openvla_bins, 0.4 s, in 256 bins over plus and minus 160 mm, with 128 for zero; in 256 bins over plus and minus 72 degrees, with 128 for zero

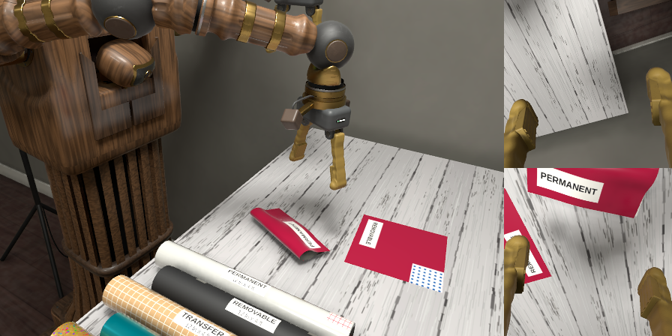R 114 -1 703, -2 87 49, -51 -42 75, 100. L 88 -240 812, -1 88 48, -82 -28 50, 100. Camera 451, 1 -88 -48

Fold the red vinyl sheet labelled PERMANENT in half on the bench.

done
